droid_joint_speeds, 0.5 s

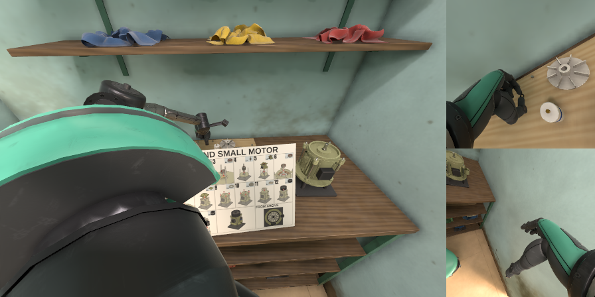R joints 114 105 -60 127 -72 100 -161, 259 -376 481, 0 0 -100, 99 14 0, 96, tips 15 -12 123, 21 106 124, 4 106 125, -13 107 122, -28 104 102. L joints 66 89 -100 76 51 -41 84, 355 711 53, 1 2 -100, -38 -92 -2, 0, tips 17 -35 106, 19 -57 108, 6 -45 64, -10 -41 58, -22 -41 53. Torso joints 415. Base. Head 57 39. Camera 50 72 586, 42 65 -63, 84 -55 -1

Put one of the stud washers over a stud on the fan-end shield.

[0.00, 0.00, 0.00, 0.00, 0.00, 0.00, 0.00, 0.00, 0.000, 0.000, 0.000, 0.000, 0.000, 0.000, 0.000, 0.000, 0.000, 0.000, 0.000, 0.000, 0.000, 0.000, 0.000, 0.13, 0.03, 0.25, 0.46, -0.05, -0.27, -0.31, 1.00, 0.000, 0.000, 0.000, 0.000, 0.000, 0.000, 0.000, 0.000, 0.000, 0.000, 0.000, 0.000, 0.000, 0.000, 0.000, 0.000, 0.000, 0.000, 0.000, 0.00, 0.00]
